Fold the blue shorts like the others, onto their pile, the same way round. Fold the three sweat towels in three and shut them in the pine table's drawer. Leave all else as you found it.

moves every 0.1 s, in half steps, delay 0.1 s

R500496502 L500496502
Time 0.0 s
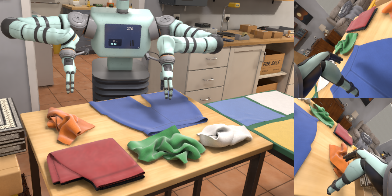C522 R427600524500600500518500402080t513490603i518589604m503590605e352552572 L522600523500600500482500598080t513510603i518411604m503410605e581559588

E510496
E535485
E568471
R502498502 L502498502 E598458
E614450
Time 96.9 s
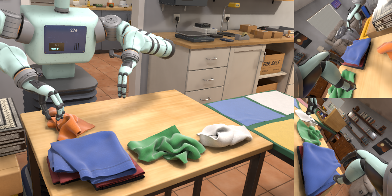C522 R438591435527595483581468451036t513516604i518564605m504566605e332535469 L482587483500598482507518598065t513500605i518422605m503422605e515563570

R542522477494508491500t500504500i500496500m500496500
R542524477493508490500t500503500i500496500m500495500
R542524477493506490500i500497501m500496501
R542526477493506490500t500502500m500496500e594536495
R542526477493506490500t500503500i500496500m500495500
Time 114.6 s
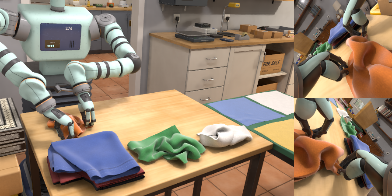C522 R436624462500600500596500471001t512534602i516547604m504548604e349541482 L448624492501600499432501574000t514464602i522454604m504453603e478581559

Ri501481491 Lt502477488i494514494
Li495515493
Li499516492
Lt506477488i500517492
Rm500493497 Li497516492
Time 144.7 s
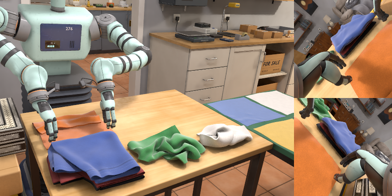C522 R426618456500600501558500419029t513520604i517560605m504562605e345533483 L469618482501600500455501589028t513480604i518441605m504437605e489572563

R498524496500504500500t500499500i501499500 L500524497t500501501i500500501m500501501
R500522497t500502500i500498500m500499500 L498522499500498500500t500498500i500502500m500501500
R498520499t500498500i500501500m500499500 L497522498t500502500i500498500m500502500
R496518499 L497520498i500499500
R497514498t500498500 L497516498t500502500
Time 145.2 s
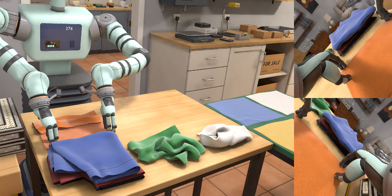C522 R426624456500600501557501418025t513521604i517558605m504560605e347537482 L470623481501600500453501588025t513479604i518442605m504441605e487575563

R497510498 L497512498
Rt500499501
Rt500502500i500499500 L497508498
Rt500506500i500497500m500498500 Lt500501501
Rt500506499i500496500
Rm500498500
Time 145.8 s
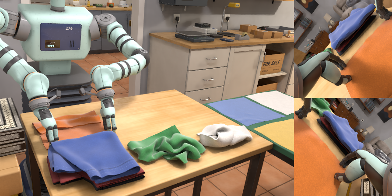C522 R426624456500600500557500418024t513522604i517557605m504559605e347538482 L470624481501600499453501588025t513480604i517442605m504441605e487576564

Rt500502500m500498500 Lm499500500
Rt500501500 Lt500499500
R496508499t500499500i501500500 L496508499t500495499i500503500m500501500
R494508501t500498501i500501501m500501501 Lt501490498i500506499m500503500
Rt500497501m500499501e557488510 L496508499t501485496i500510498m501505499
R494508501t500499501i500499500m500498500 Lt502481494i500512496m500507498
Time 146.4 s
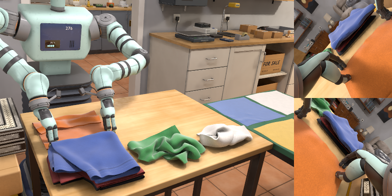C522 R426624456500600500557500418018t513525604i518555605m504557605e347538482 L469624482501600500453501588020t513476604i517444605m503442605e487576564

Rt500503499i500497499 L497506500i500510497m500507498
R494510501t501510498i500493498m500497499 L494506501t501489495i500508497
Rt501515496i500490497m500495499 Lt501491496m500504499
R496508502t502518494i499487496m500494498 L494504501t501490496i499508497
R494508501t502520491i499487495m500492497 Lt501489496i499509497m500502499
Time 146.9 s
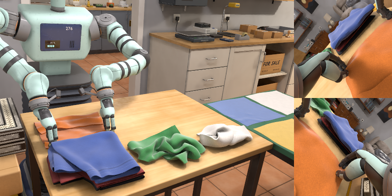C522 R426624456500600500557500418010t513530603i518550604m504555605e347537482 L469625482501600499453501588002t514465601i518450603m503450603e487576564

R494508501t502518492i499488495m500493498 L496506499t501487494i499511496m500503499
Ri500488495 L496506499t501486494i500512496
Rt501517492i500486494m500494498 Lt502484492i500514495m500504499
R494508501t501517491 L496506502t502481491i499516494m500504499
Rt501517491i499485494m500494498 Lt502481490i499517493
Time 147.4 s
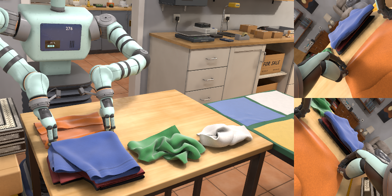C522 R426624457500600500557500418000t515538601i518547603m504548603e347537482 L469624483501600499453501588000t514463601i518450604m503454602e487576564

R494506501t501512494 L494506501t503480490i499518493m500503500
R494506501t502513494
R494504501t502510495i496493497m500495499 L497506500t504483491m501503499
L497504500t502492496i496506498m501504499
Rt499484509i498508505m500503504
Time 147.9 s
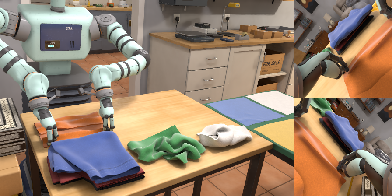C522 R425625458500600501557500418000t514550596i520537601m503544602e346537482 L468625483501600500453501588000t514449595i520463600m503457602e488577564

Rt499486509i498505505m500501504 Lt499518510i498492505m500496504
Rt500489507i498503503m500500502 Lt500515509i500495504m500499503
Rt500493504i499498500m500497501 Lt501514509i500496504m500501503
Rt501494503i499497499m500496500 Lt501511507i500500502m500502502
Rt501495503i499498499m500497500 Lt501509506i500503500m500504501
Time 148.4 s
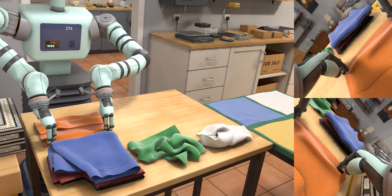C522 R425624458500600500557500418000t512546601i519541605m503542605e346537482 L468624484501600499453501588000t512451599i518458605m503458605e488577564

Rt502503499i498493497m501497498 Lt501506503i499504499m500502499
R494502501500500500500t504514492i497486493m501494496 L496500499500500500500t502495498i498512495m501505497
Rt505520487i497481490m501491494 Lt504481490i496521489m501511494
Lt505479488i495523488m501512494
Rt504518489m501491495 Lt504480488m501512494
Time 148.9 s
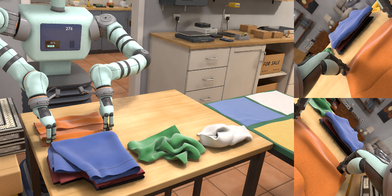C522 R425624458500600500557500418000t512548600i518539604m503541605e346536482 L468624484501600499453501589000t513450601i520460605m504461605e488577565

hold
Lm501506496
Rt505517489 Li496520488
hold
Rm501495497
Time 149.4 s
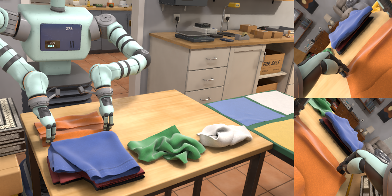C522 R425624458500600500557500418000t512549600i518537604m503537602e346536482 L468624484501600499454501589000t511449600i518461604m504467602e488576565

Li497517490m501505497
Rm500498499
R497502498t505514491i498485491 L497502498t506482489
R497494498t503507496i498490495m500502501 L498494499t505490494i498511494m500501499
R497486498t501494502i500500499m499507503 L498486499t503503501i499503499m500497501
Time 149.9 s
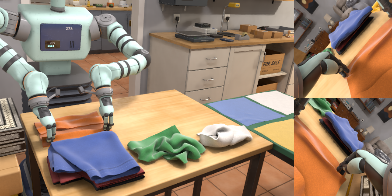C522 R425624458500600500557500418000t512551599i518537604m504534600e346536482 L468624484501600499454501589000t510449600i518463604m504467602e488576565

R497480498500502500500t501481505i500511502m500512504 L497482500502500501500t503515504i500491502m499488503
R497478498t501484505i500507501m499511505 L497480500t502514505i500496501m500492503
R497484498t501479506i500511502m499512505 L497486498t502517505i500493501m499490503
R495492496t501482506i501509503 L497492498t501515505i500499499
R497496498498500499500t501477506i500514503m499515505 L496496499t501520506i500496498m498484505
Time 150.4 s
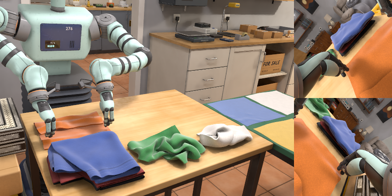C522 R425619458500600500556500417000t512549598i518539602m504534599e344533483 L468619484501600500454501589000t511451600i518457606m504466601e489574564

R496496499t500482506i501510504m499515506 L496496499t500515506i501495499m498489505
R496496499t500476506i502515505m498519507 L496496499t500521507i502490499m498484505
R497498498t500480506i502512505m499513506 L497498500t500517506i501493500m499488505
R497500498t499474506i502515505m498517507 L498498499t500520505i502489501m498484505
R496500499t498480505i503511504m498516508 L497498498t498520506i502493502m499489505
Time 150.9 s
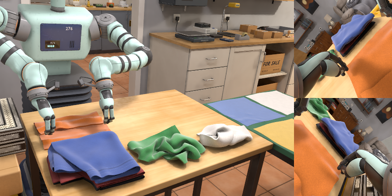C522 R424617458500600500556499417000t512547597i518540603m504536597e344531483 L468617484501600500454501589000t512452600i519457602m504462599e489573564

R496500499t498475506i502517505m498520508 L496500499t499522505i502488503m498486505
R497500500t498480505i503512505m497515507 Lt497522506i501492503m498488505
Rt497476505i502517505m497520508 L497502500t497524506i502486504m498482506
R497502500t498489502i500504501m499509504 Li502490503m499488505
Rt500491501i500506499m501509502 L496502499t496528507i503485504m499484506
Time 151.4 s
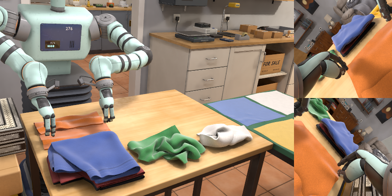C522 R424616458500600499556499417011t511528601i521554608m502551603e343531483 L468616485501600500454501589000t513453598i519456602m503459599e490573564

Rt501489501i499509499m501511501 Lt499522502i501487501m500486502
Rt501489502i499512499m501511501 Lt500516500i500487501m501487501
Ri498507498 Lt501510500i499492500
Rt501497501 Lt501504500i498497500
Ri499500499 Lt502501500i498499500
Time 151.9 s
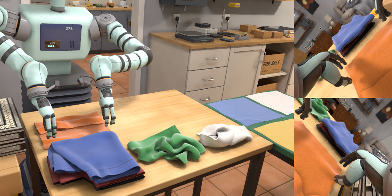C522 R424616459500600500556500417039t511514603i519565607m503565605e343531483 L468616485501600500454501589039t510487605i521434606m503436605e490573564

Li498500500
Rt501500501i499500500m501500500
Li499501500
hold
Lt501499500i499501500
hold
L497504498
R497508498 L497508493
R497512498 L498512489
